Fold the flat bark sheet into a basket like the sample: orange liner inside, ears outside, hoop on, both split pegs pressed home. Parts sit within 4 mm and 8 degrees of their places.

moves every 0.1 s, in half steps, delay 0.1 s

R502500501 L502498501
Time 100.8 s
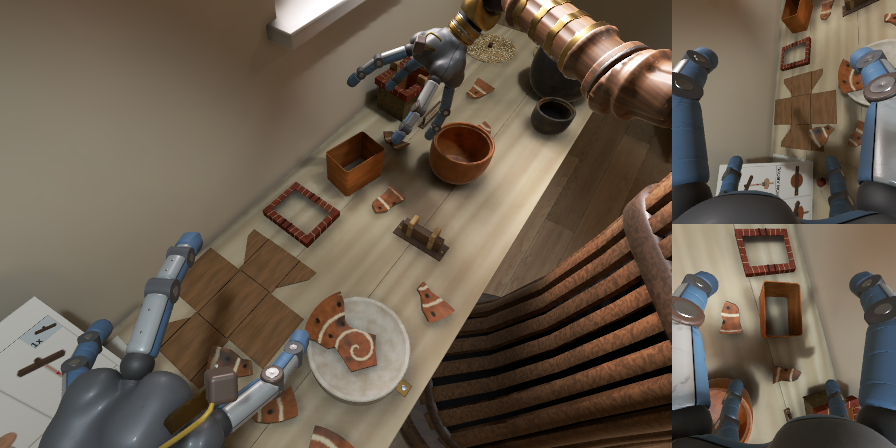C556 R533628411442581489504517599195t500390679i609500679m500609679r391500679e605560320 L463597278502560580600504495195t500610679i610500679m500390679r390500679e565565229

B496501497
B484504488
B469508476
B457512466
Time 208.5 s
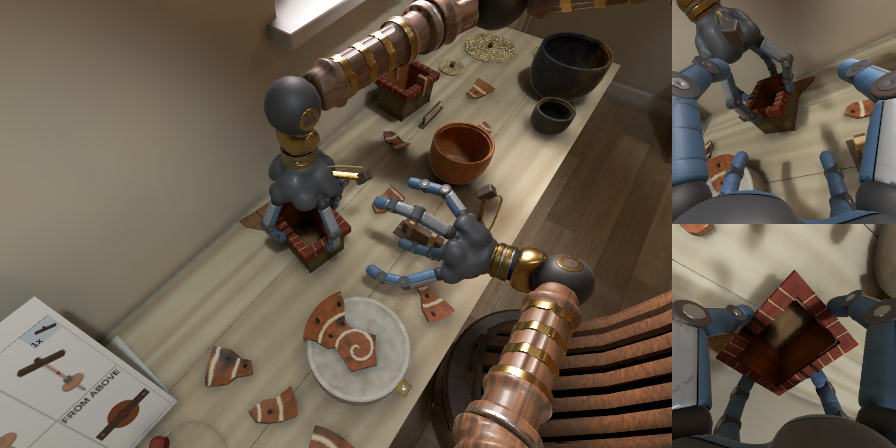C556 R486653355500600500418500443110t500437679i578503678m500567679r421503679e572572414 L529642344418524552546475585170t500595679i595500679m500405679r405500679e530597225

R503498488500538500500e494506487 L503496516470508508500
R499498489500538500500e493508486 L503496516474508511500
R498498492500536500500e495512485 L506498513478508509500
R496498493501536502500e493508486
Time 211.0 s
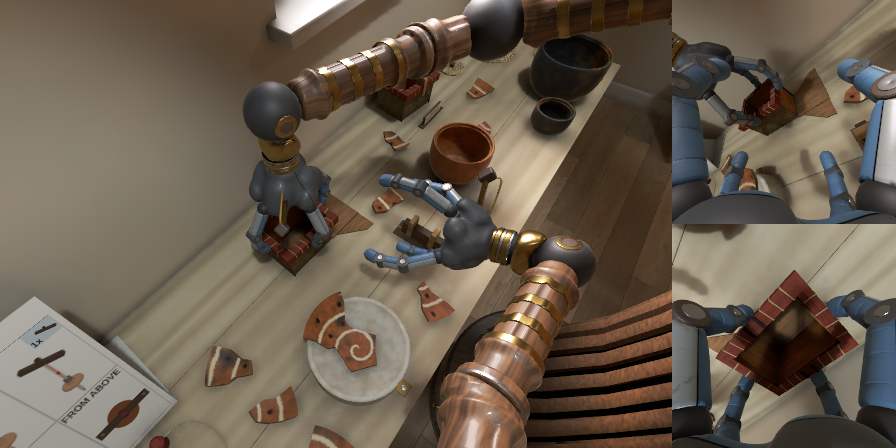C556 R478653353500600500430500572110t500437679i578503678m500567679r421503679e570580404 L530642348419530551554499584170t500595679i595500679m500405679r405500679e525591234

R496498502500538500500
R497498504501538502500
R500498504501536502500
R500498504500536500500m499453485r548509490e496502493
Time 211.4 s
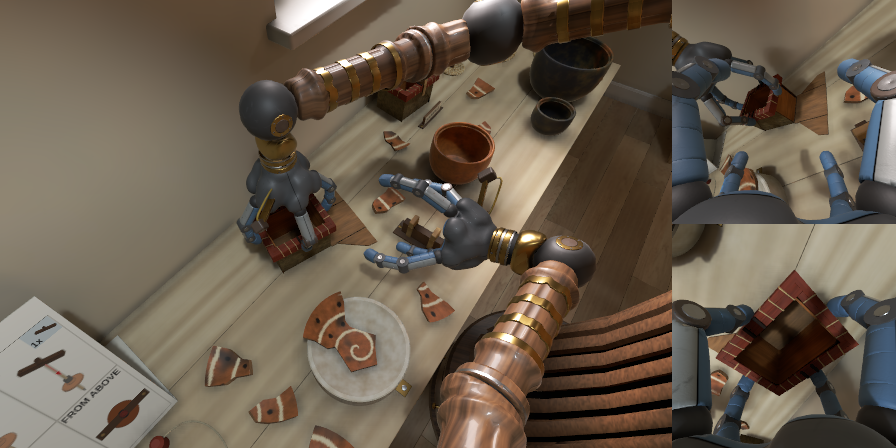C556 R477653354500600500454500589110t500437679i578503678m500567679r421503679e570582403 L530642348419530551554499584170t500595679i595500679m500405679r405500679e525591234

R500498504500538500500
R501498506500538500500
R501498506500536500500i456509491r547509491
R501498506501536502500
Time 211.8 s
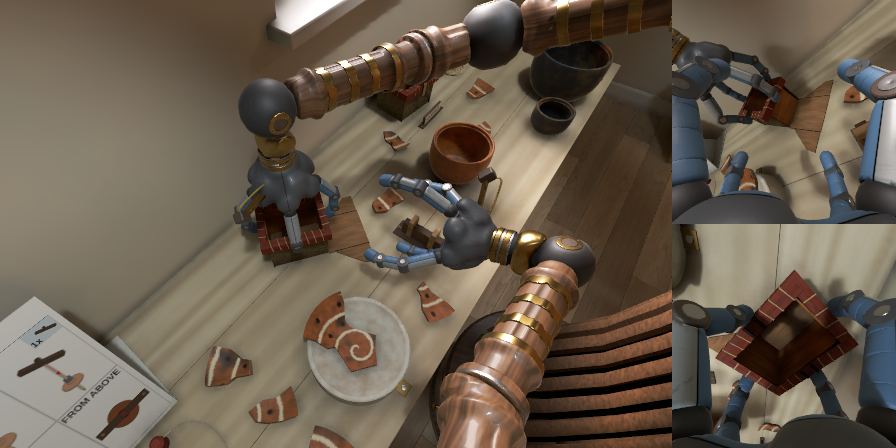C556 R477653355500600500481500598110t500437679i578503678m499567679r421503679e570584402 L530642348419530551554499584170t500595679i595500679m500405679r405500679e525591234

R501498506501536502500e499504494
R503498505500538500500
R504498507500538500500
R503498505500536500500
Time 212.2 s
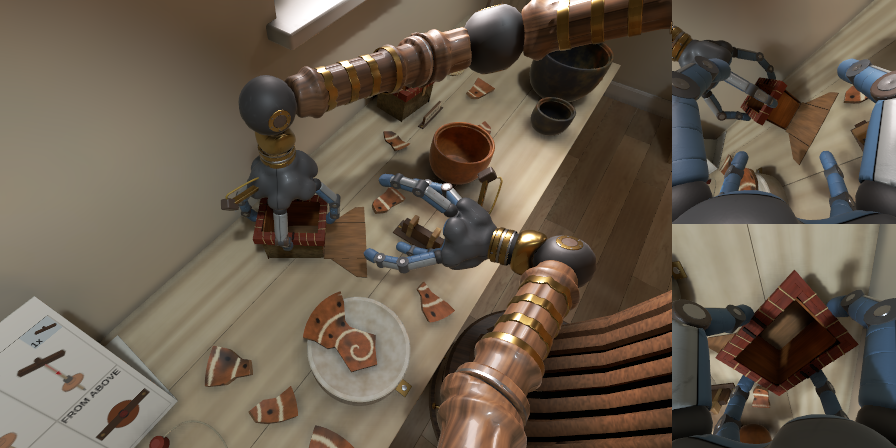C556 R477653356500600500509500600110t500437679i578503678m499567679r421503679e571586401 L530642348419530551554499584170t500595679i595500679m500405679r405500679e525591234

R505498506500534500500e501504497
R511498508500526500500
R515498513500520500500
R518498514500518500500
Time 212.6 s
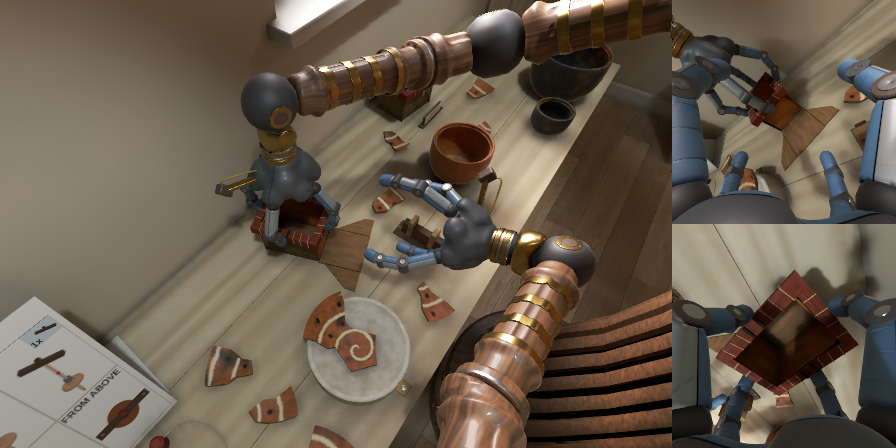C556 R477652358500600500534500594110t500437679i578503678m499567679r421503679e573588402 L530642348420530551554499584170t500595679i595500679m500405679r405500679e525591234

R517498516500518500500 L499500507497500499500
R517498516500518500500 L487504524495500494500
R517500516500520500500 L479506539491500487500e483472533
R516500519500520500500 L477508545490500485500e473452549
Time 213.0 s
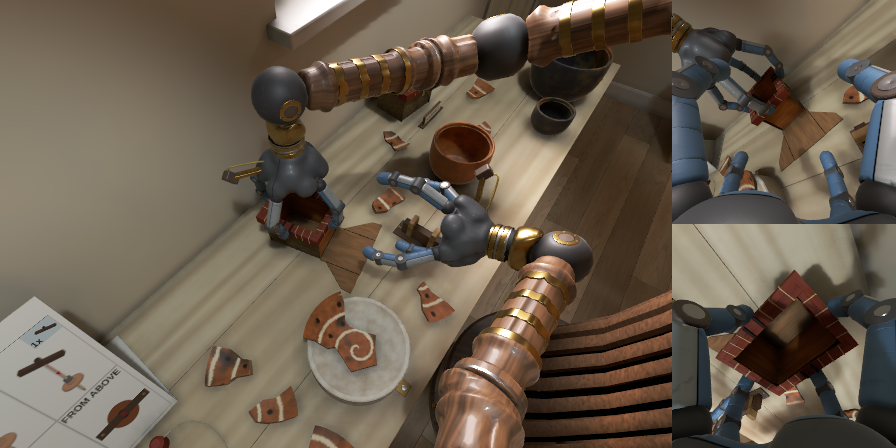C556 R481652362500600500547500588110t500437679i578503678m499567679r421503679e576591404 L528643350420532551553500584170t500595679i595500679m500405679r405500679e525590235

R513498518500516500500 L481504538491500487500e476454543
L492502520e487474520
L500498504e495490503
R503498496502500499500
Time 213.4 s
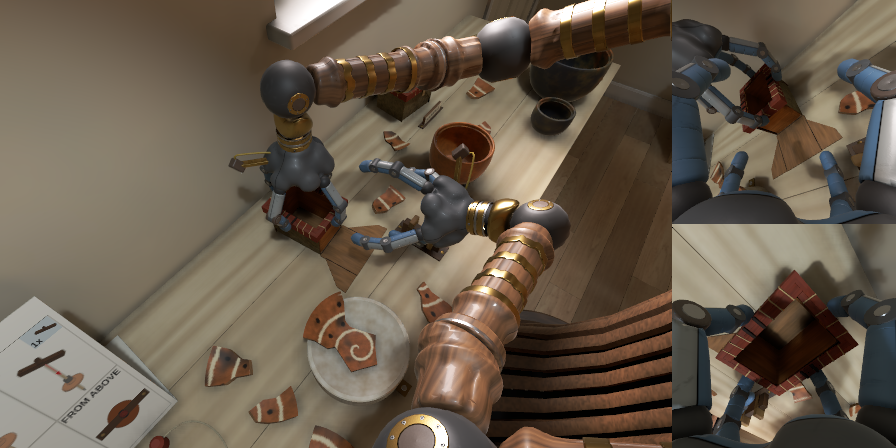C556 R483653365499600500556501583110t500437679i578503678m499567679r421503679e579593406 L524645358423542548553500585170t500595679i595500679m500405679r405500679e521582244

hold
hold
R501494502492498488500
R497492504484496477500
